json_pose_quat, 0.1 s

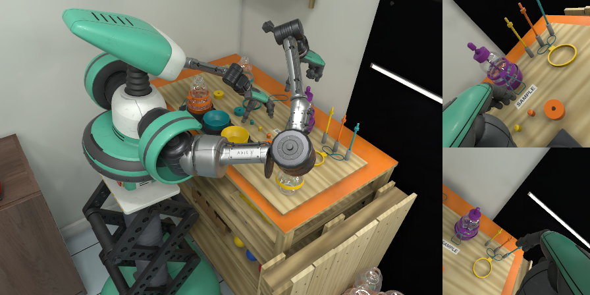R 486 -197 1245, 1 0 -100, 100 1 1, 96, tips 15 -12 123, 23 106 124, 6 106 125, -10 40 67, -22 39 60. L 487 -13 994, -1 -1 -100, -96 27 1, 96, tips 15 10 124, 21 -104 124, 4 -104 125, -13 -104 122, -28 -102 104. Base. Camera -295 -858 1848, 44 61 -66, 82 -57 2
{"right": {"position": [0.486, -0.197, 1.245], "rotation": [0.003, 0.705, 0.709, 0.001], "gripper": 0.096, "thumb": [0.015, -0.012, 0.123], "index": [0.023, 0.106, 0.124], "middle": [0.006, 0.106, 0.125], "ring": [-0.010, 0.040, 0.067], "little": [-0.022, 0.039, 0.060]}, "left": {"position": [0.487, -0.013, 0.994], "rotation": [0.007, 0.603, -0.798, 0.001], "gripper": 0.096, "thumb": [0.015, 0.010, 0.124], "index": [0.021, -0.104, 0.124], "middle": [0.004, -0.104, 0.125], "ring": [-0.013, -0.104, 0.122], "little": [-0.028, -0.102, 0.104]}, "base": [0.000, 0.000, 0.000]}

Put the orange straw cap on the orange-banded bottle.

{"right": {"rotation": [0.002, 0.705, 0.709, 0.002], "little": [-0.021, 0.039, 0.060]}, "left": {"position": [0.501, -0.056, 0.960], "rotation": [0.003, 0.715, -0.699, 0.003], "index": [0.021, -0.104, 0.125], "middle": [0.004, -0.104, 0.126], "little": [-0.028, -0.102, 0.103]}}
